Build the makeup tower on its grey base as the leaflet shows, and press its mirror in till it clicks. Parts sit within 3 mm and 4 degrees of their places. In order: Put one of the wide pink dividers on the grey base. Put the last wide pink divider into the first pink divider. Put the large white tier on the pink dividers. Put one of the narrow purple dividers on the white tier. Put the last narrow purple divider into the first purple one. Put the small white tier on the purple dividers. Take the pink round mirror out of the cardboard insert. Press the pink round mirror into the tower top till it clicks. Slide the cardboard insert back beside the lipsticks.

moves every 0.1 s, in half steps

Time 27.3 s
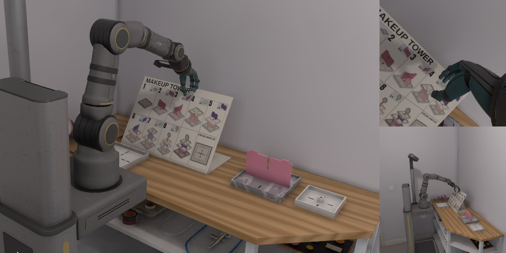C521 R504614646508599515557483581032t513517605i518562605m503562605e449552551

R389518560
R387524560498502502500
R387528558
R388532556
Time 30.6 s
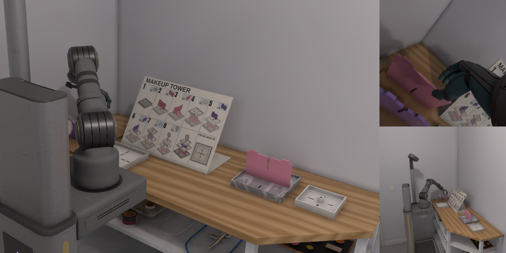C521 R416653684507599510559488580026t513521605i518559605m503559605e422579588

R502550500t500505500i500496500m500496500
R502542500t500505500i500496500m500496500
R502532498t500504500i500496500m500496500
R502518498t500505500i500496500m500496500
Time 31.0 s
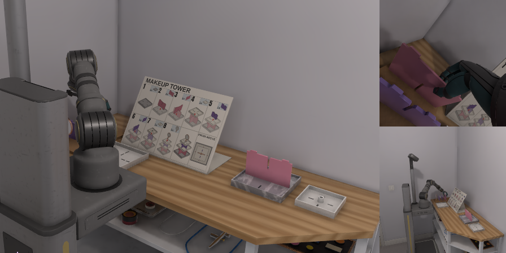C521 R417661684507599510559488580016t513526605i518555605m503555605e420582589

Rt500505500i500496500m500495500
R502500500t500505500i500496500m500495500
Rt500505500i500495500m500495500
Rt500505500i500495500m500495500
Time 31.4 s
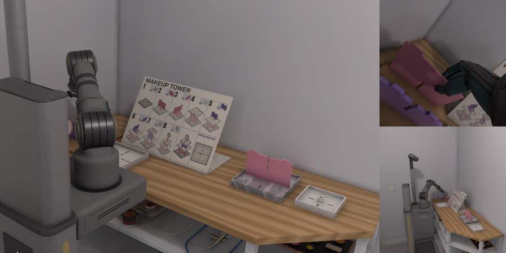C521 R417661684507599510559488580006t513531605i518550605m503550605e420583590

Rt500505500i500495500m500495500
Rt500501500i500495500m500499500
Rt501512495i499494497m500496498
Rt504534481i498480489m501489494
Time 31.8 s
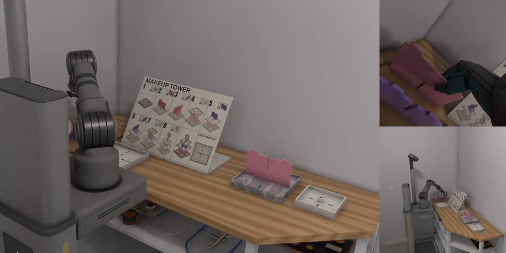C521 R417661684507599510559488580001t513533605i518546605m503547605e420583590

R502498498t509547461i498470478m501482489
R502486498t510548455i498466474m501480487
R502470500
R502454500t510546456
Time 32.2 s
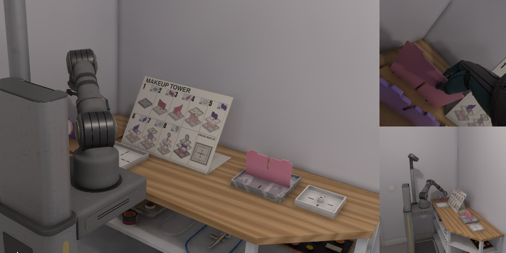C521 R417658684507599510559488580000t514536604i517546605m504547605e421582589

R502442500
R500430498t509546457
R502424498
R502430498
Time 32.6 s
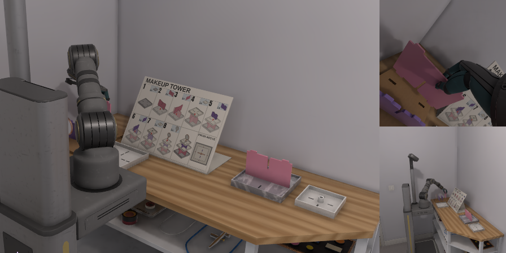C521 R417646684507599510559488580000t514536604i517547605m504546605e422577587

R502446500
R500470500
hold
R502496498
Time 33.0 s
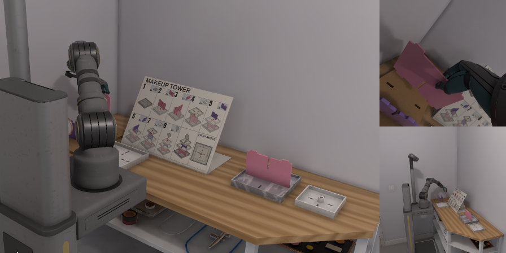C521 R416641684507599510559488580000t514536604i517547605m504546605e423575585

hold
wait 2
R519486485500506500500
R540470471500512500500
R566450452502518500500
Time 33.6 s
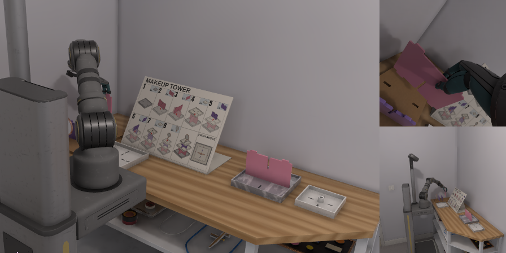C521 R419639682508599510561488578000t514536604i517547605m504546605e424573584

R580442442502522500500
R592436434502524500500
R596436433500524498500i498465473
R599438431500524498500
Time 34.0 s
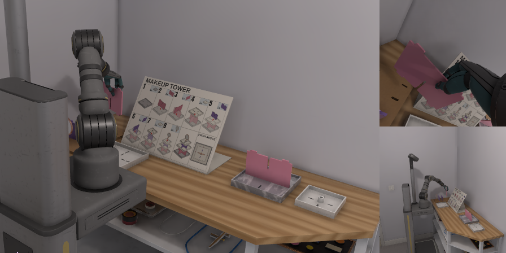C521 R434629671509599510571487569000t514536604i517547605m504546605e430562573

R601440432500526498500
R601442432500526500500
R603442432500526500500
R603444432500526500500t508546458
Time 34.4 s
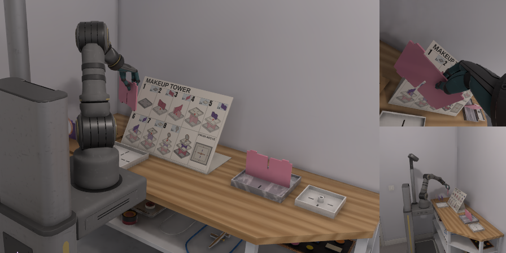C521 R452618659511599509581486557000t514536604i517547605m504546605e436555562

R605446432500526498500
R605448432500526498500
R607448433500524498500
R606450435500524500500
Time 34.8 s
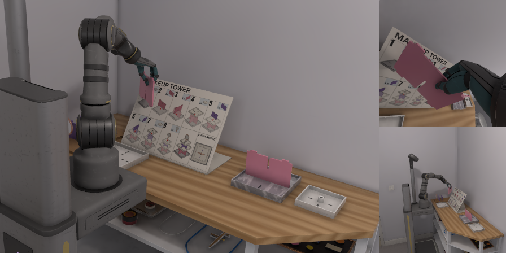C521 R470609647513599508589485543000t514536604i517547605m504546605e440552552

R608454435500524500500
R608456437500526500500
R610458436500526498500
R612460436500526498500
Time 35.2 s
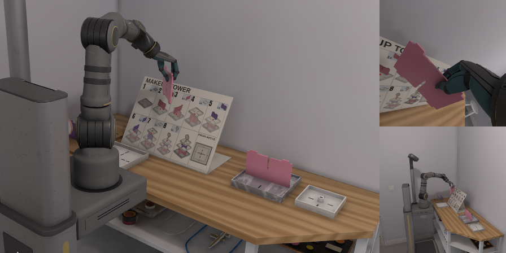C521 R490601635514599506594485529000t514536604i517547605m504546605e444551546

R612464438500524498500
R614466438500524498500
R613470440500524498500
R615472441500526498500t507545459i497465473
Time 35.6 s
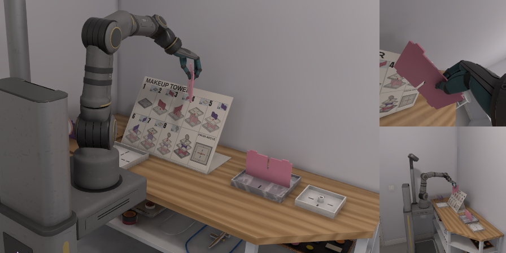C521 R510595624515599504598484515000t514536604i517547605m504546605e445551544

R617478441500526498500
R619484441500526498500
R619488441500524498500
R621496444500524498500
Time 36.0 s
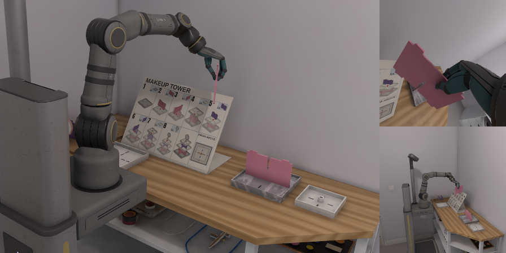C521 R531591613516599502599484499000t514536604i518546605m504546605e448552549

R620502446500524498500
R622514448501526496500e537524564
R620526450501526496500e544530566
R615542455501524496500e553538563
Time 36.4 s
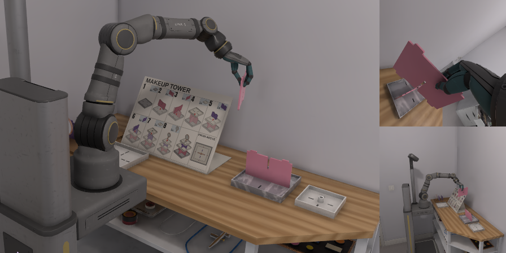C521 R552593603518598499597483483000t514536604i518546605m504546605e454556560

R608558458500524498500
R597578463502524498500
R583594471502524498500
R563610479501524496500
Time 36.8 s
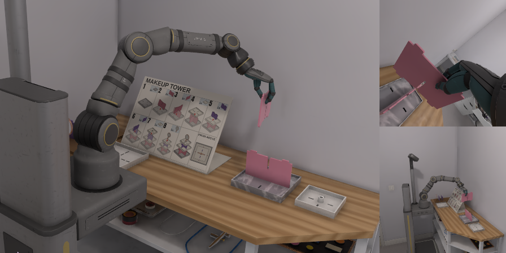C521 R570606596518598497593482469000t514536604i518546605m504546605e466564569

R545618486501524496500
R528614491500522498500
R515600495500520498500
R506578499
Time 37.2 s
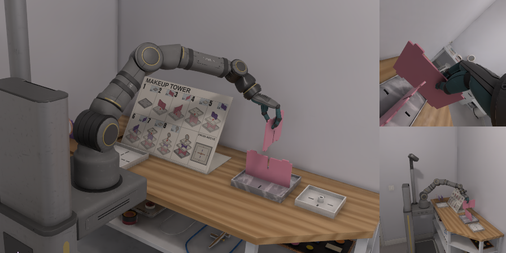C521 R577626594518598494588481456000t514536604i518546605m504546605e472573577

R500558500500506498500
R500532500500502500500
hold
hold
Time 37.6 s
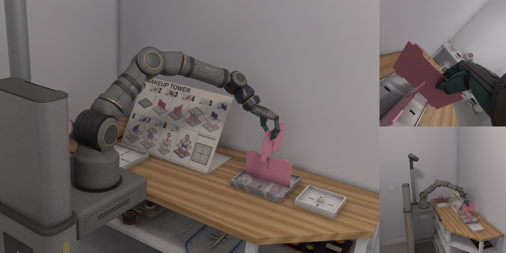C521 R577634594519598494586481453000t514536604i518546605m504546605e473576579

hold
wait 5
R498500500t506545460
hold
hold
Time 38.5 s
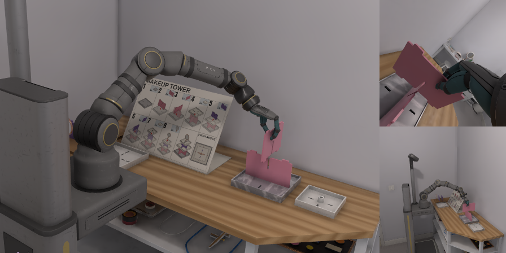C521 R577634594518598494586481453000t513536604i518546605m504546605e473576579

R500498500
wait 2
R500506502502502498500
R499516504504506499500
R497526504
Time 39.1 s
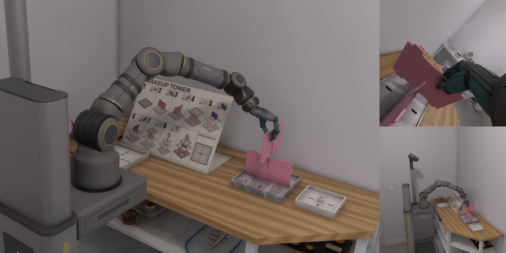C521 R577636595519598495585481451000t513536604i518546605m504546605e473577580

R498530502
R496542497
R497550495
R497552495
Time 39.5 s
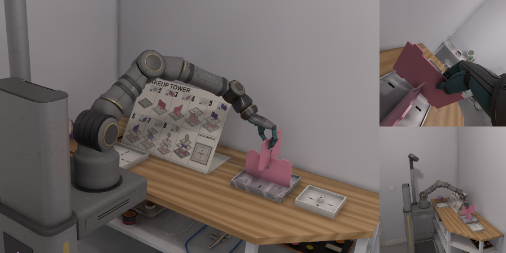C521 R576643594519598495585481451000t513536604i518546605m504546605e473579582

R499546496
R500538498
R500536500
R503540505
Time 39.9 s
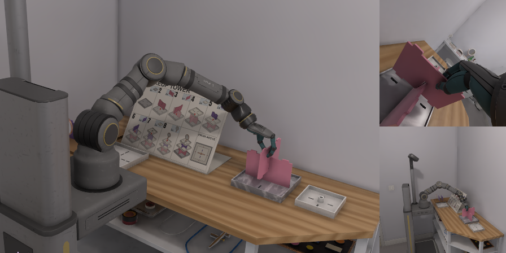C521 R576651594519598495585481451000t513536604i518546605m504546605e474582584

R503546505
R503542505
R502530502
R500520500
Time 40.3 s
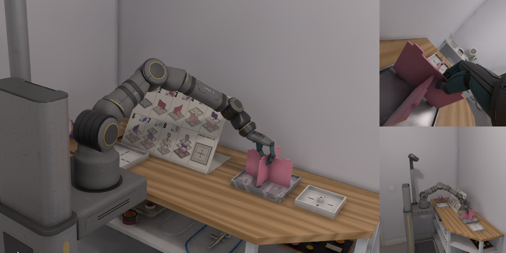C521 R576658595519598495585481451000t513536604i518546605m504546605e475586586

R500514500
hold
hold
R500500500
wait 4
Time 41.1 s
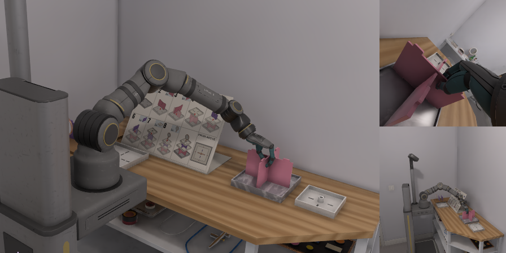C521 R576660595519598495585481451000t513536604i518546605m504546605e475588586

R500502500t501528485i498479489m500489494
R500506500t500501500i500499500m500499500
R500506500t500499500i500501500m501501500
R500504500t501499500i500502500m501502500
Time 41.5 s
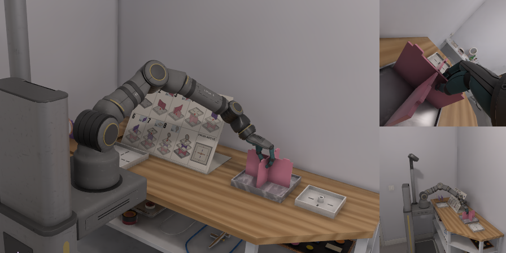C521 R576661595519598495585481451002t513533604i518549606m503548605e476588586

Rt500499499i500502499m501502499
R502500500t500498499i500502499m500502499
R500488500t500490500i500508500m500509500
R500474500t500485500i500512500m500512500
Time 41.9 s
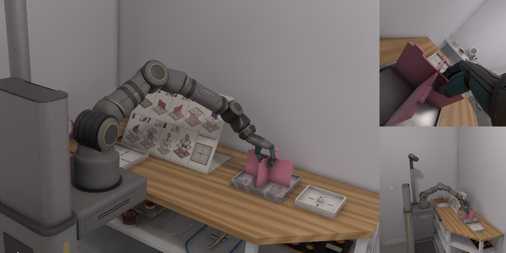C521 R576660595519598495585481451013t513528604i518554605m503554605e476588586

R500458498t499488501i500509501m500508501
R500450498i500503500
R500452498
R500460500
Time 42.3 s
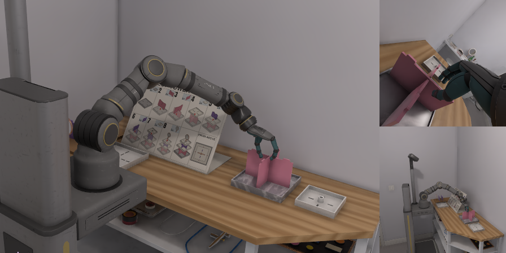C521 R576652595519598495585481451028t513519605i518559605m504559605e474584584

R500476500
R500488500
hold
hold
hold
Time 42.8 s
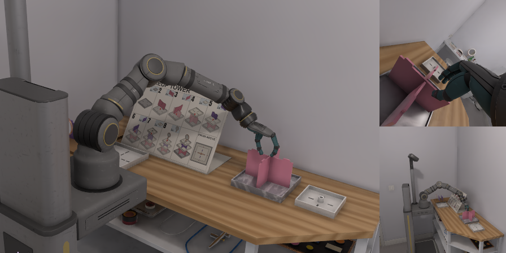C521 R576650595519598495585481451028t512518605i518559605m504559605e474582584

R484484501499500504500
R461470501498500508500
R428470505496500511500
R401482506495502515500
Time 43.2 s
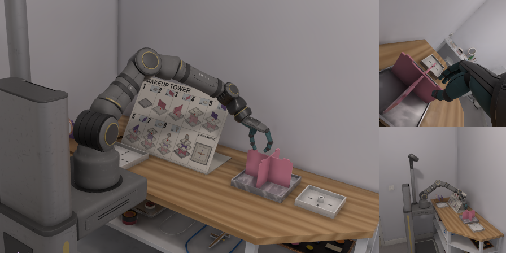C521 R568646595514599494586484451028t512519605i518559605m504559605e470578583

R384500510495502517500
R378510511494502519500
R377522515494502519500
R379528518494502519500
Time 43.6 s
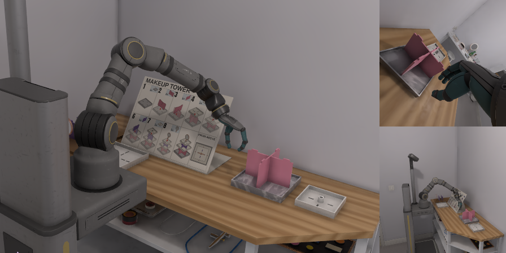C521 R546648598503599491587492451028t512519605i518559605m504559605e458570581

R380532522494502519500
R381534524494502521500
R383534528494502521500
R384536531494502521500
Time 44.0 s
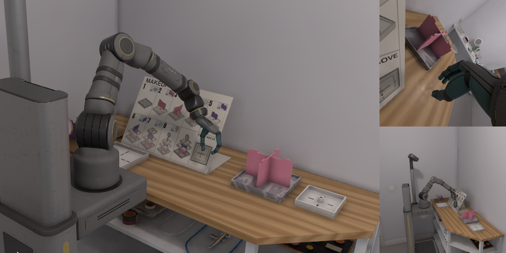C521 R524654602492599487587501450028t512519605i518559605m504559605e450567580

R384536533494502519500
R385538535494502519500
R385538535494502519500
R385536535494502519500
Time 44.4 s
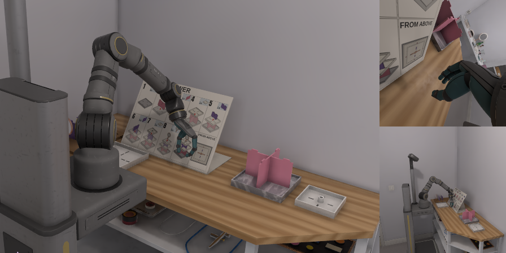C521 R503661608480597484586509449028t512519605i518559605m504559605e444567581

R385534535496502520500
R385532535496502520500
R385532535496502520500
R385532535494502519500
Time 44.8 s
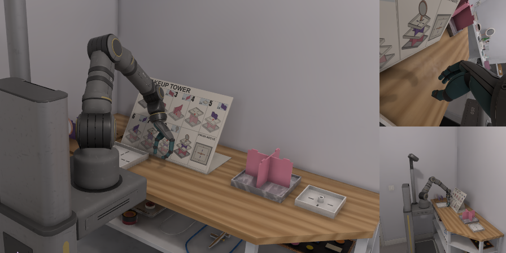C521 R481667615469593482583517448028t512519605i518559605m504559605e440569583

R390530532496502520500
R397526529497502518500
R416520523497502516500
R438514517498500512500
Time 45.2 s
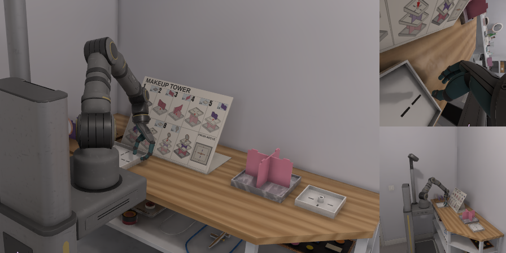C521 R463671620460589480581524446028t512519605i518559605m504559605e436572585

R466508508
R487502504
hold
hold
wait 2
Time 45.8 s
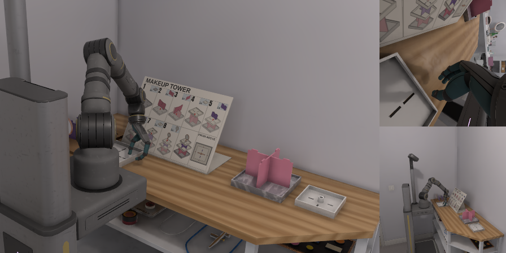C521 R460672621458588479580526446028t512519605i518559605m504559605e436572586

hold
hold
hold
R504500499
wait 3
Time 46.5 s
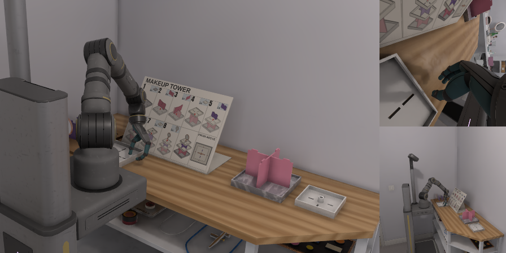C521 R460672621458588479580526446028t512519605i518559605m504559605e436572586

R490496512
R477494526
R473496536
R481502533
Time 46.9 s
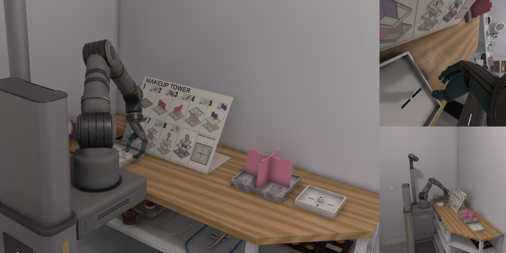C521 R457672625458588479581526446028t512519605i518559605m504559605e435574587

R492504521
hold
hold
hold
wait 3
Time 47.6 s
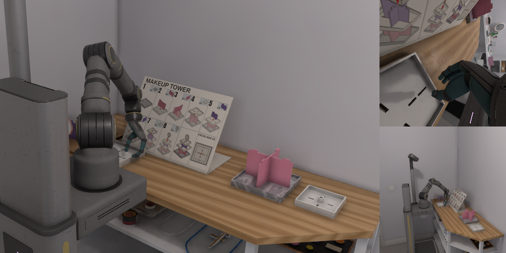C521 R456672627458588479580526446028t512519605i518559605m504559605e434576589

R500512500t500506500i500496500m500495500
R500526500
R500534500t500506500i500496500m500495500
R500532498t500505500i500496500m500495500
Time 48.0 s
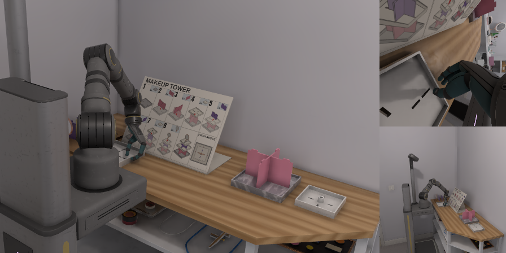C521 R456676627458588479580526446018t513524605i518555605m504554605e434578590

Rt500505500i500496500m500495500
R502508498t500505500i500496500m500494500
Rt500505500i500496500m500494500
Rt500505500i500496500m500494500
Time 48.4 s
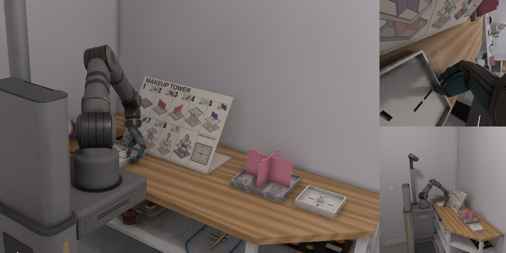C521 R456678627458588479580526446006t513530605i518550605m504547606e434579591

Rt500505500i500495500m500494500
Rt500501499i500495500
Ri500495500m500499499
Rt500500499i500495500
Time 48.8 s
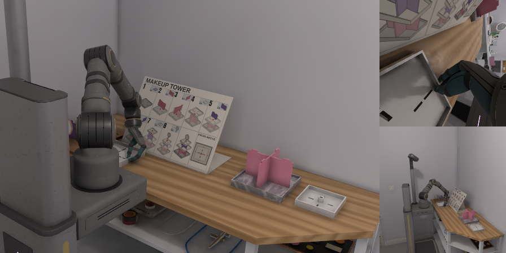C521 R456678627458588479580526446003t513530605i518546606m503544606e434579591

Rt503524490i499487494m501491495
Rt507543473i497475484m501484491
Rt511551455i496467473m501480487
R502496500
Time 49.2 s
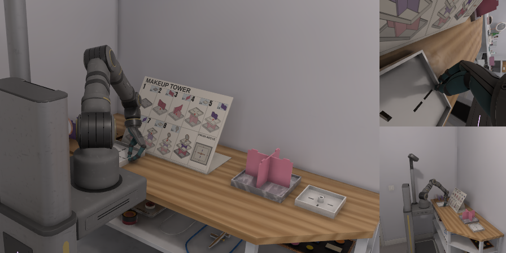C521 R456678627458588479581525446000t514533604i518543605m504542605e434579591

R502486500i497469475m501480487
R502472500
R502456498
R502446498
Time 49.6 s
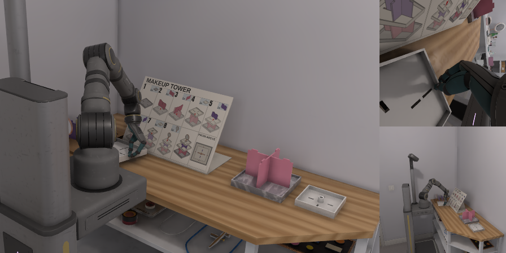C521 R456673627459589479581525447000t516533604i517543604m504541605e434577590

R502444500500502502500
R502450500
R502468500
hold
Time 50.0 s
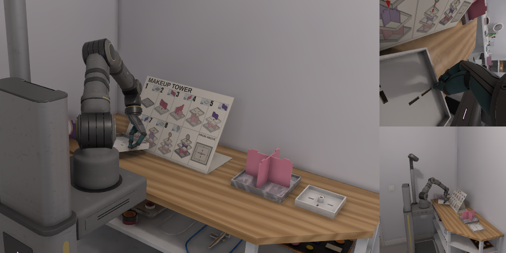C521 R456666627458588479580525446000t518533604i517543604m504540604e435573586

Rt505548455m501484488
hold
hold
hold
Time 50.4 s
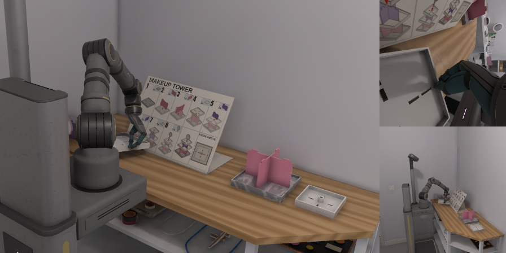C521 R456666627458588479580525446000t518534604i517544604m504540604e435573586

Rt504547456
hold
R502498498
R501488486502504500500
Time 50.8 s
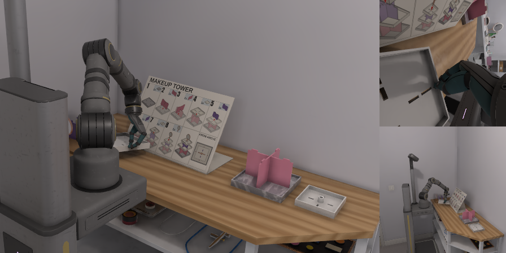C521 R456666627458588479580525446000t518534604i517544604m504540604e435573586

R498472469502510500500
R498450447504518501500t503547457
R497434428504524499500
R507420422504530499500i498467474m501485490
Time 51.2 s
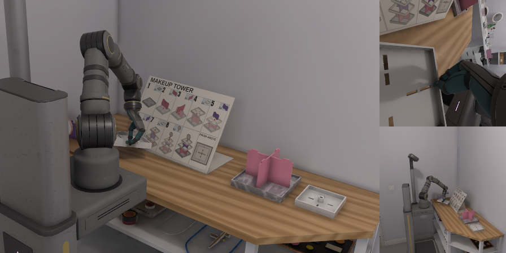C521 R455657618457589485574526438000t521536603i517544605m504536602e435565578

R518408428502530498500t500546457i498467473m501488491
R540404440502532500500t496544459i498466472m501492495
R560408452502532498500t497537464i499466474m500496498
R573424459502530498500t495513489i499485489m500499500
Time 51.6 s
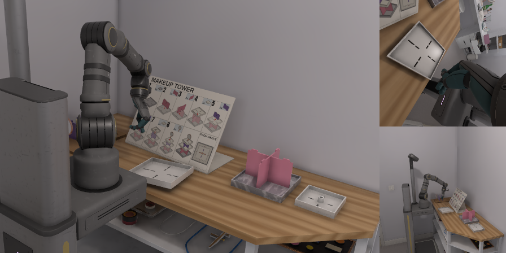C521 R460642608456589495563527427000t526565584i517528594m505526595e439556563

R579438462502528498500t494510494i499487491
R570456464500522498500t493511492
R555470468500518498500t493513488i499486489
R535486478t493513487
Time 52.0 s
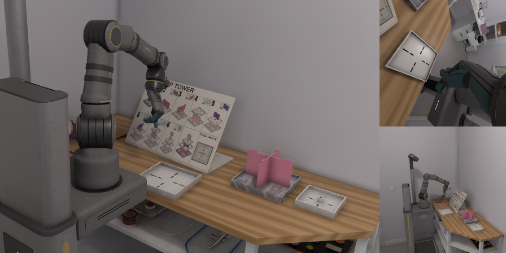C521 R473633601457590503551527418000t528564587i517528596m505525595e443553557

R516494489500506500500
Rt492510491i499487490m500501501
Rt491505495i499491494m500503502
Rt490500499i499495498m500505504
